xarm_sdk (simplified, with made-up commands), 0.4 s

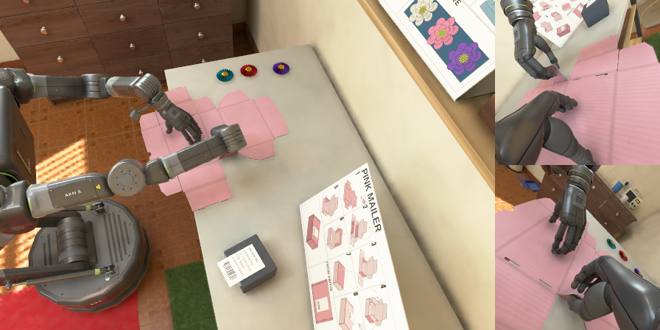R 675 -103 860, 4 0 -100, -3 100 0, 13, tips 16 32 124, 21 60 125, 4 61 125, -13 59 122, -28 60 109. L 562 28 815, 4 -3 -100, -64 76 -5, 96, tips 15 15 121, 21 -104 125, 5 -105 126, -12 -107 122, -28 -105 102. Base. Camera 514 -781 1878, 19 49 -85, 94 -35 1
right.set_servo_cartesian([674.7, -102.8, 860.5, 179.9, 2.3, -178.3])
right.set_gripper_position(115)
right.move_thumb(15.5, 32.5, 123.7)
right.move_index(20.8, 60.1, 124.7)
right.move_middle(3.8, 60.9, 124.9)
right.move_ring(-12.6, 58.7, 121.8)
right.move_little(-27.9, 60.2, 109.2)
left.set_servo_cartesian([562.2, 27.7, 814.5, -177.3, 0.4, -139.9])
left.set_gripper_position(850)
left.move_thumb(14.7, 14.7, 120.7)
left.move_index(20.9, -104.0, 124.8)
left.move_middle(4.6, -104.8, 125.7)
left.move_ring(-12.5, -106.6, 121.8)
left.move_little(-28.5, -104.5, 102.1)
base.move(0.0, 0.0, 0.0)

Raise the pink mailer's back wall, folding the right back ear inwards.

right.set_servo_cartesian([675.1, -104.0, 859.6, 180.0, 2.3, -178.0])
right.set_gripper_position(0)
right.move_thumb(19.2, 63.5, 110.4)
right.move_index(19.9, 42.3, 117.4)
right.move_middle(4.0, 51.4, 121.6)
right.move_ring(-12.6, 56.1, 121.8)
right.move_little(-27.8, 57.3, 109.2)
left.set_servo_cartesian([560.4, 28.0, 801.2, -180.0, 0.0, -139.9])
left.move_thumb(14.1, 15.2, 120.4)
left.move_index(20.9, -105.3, 124.3)
left.move_middle(3.7, -112.1, 125.8)
left.move_ring(-12.5, -106.6, 121.9)
base.move(0.0, 0.1, 0.0)
